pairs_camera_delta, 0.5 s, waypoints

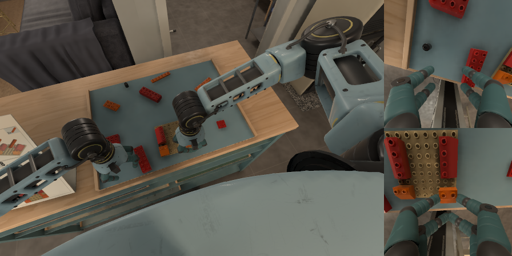R -5 60 595, 0 46 89, 96 -26 13, 25, tips 18 -20 130, 19 21 131, -19 6 125, -19 -4 125. L -222 124 552, 0 46 89, 80 -54 28, 49, tips 18 33 131, 19 -33 131, -19 -33 131, -19 33 131. Base. Head -19 63. Camera 1445, 0 -45 -89

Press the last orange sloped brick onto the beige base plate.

R: position x=+2 y=+3 z=+8 rotation rx=+0.4 ry=+1.1 rz=+0.0 grip=-15 thumb thumb_x=+0 thumb_y=+26 thumb_z=-13 index index_x=+0 index_y=-40 index_z=-23 middle middle_x=+0 middle_y=-20 middle_z=-14 ring ring_x=+0 ring_y=+21 ring_z=-14 | L: position x=+0 y=+0 z=+0 grip=+1 thumb thumb_x=+0 thumb_y=+0 thumb_z=+0 index index_x=+0 index_y=+0 index_z=-1 middle middle_x=+0 middle_y=-1 middle_z=+0 ring ring_x=+0 ring_y=+1 ring_z=+0 | base forward=+0 left=+0 turn_left=+0.0
